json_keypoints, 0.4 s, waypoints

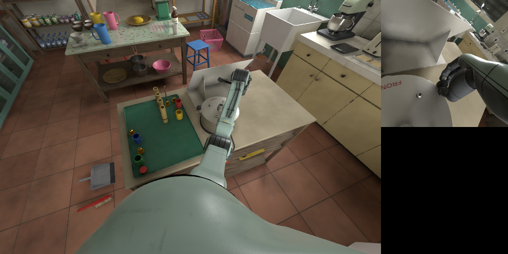R 730 -397 919, 0 0 -100, 74 -67 0, 17, tips 20 39 148, 31 76 149, 8 75 149, -13 50 68. Base. Head -9 54. Camera 102 -12 1544, 58 -10 -81, -16 -99 0
{"arm": {"points": [729.1, -397.0, 1038.8, 715.6, -384.2, 918.8, 743.4, -409.3, 918.9], "thumb": [19.9, 39.4, 147.7], "index": [31.3, 76.5, 149.4], "middle": [7.7, 75.2, 148.9], "ring": [-13.5, 50.4, 68.3]}, "base": [0.0, 0.0, 0.000], "head": [-0.164, 0.942]}

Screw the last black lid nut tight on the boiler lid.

{"arm": {"points": [730.1, -396.9, 1039.7, 724.8, -387.6, 919.6, 736.4, -406.3, 919.7], "thumb": [22.7, 67.6, 136.2], "index": [28.6, 62.0, 144.8], "middle": [6.9, 61.7, 142.9], "ring": [-13.5, 52.2, 67.7]}, "head": [-0.162, 0.942]}
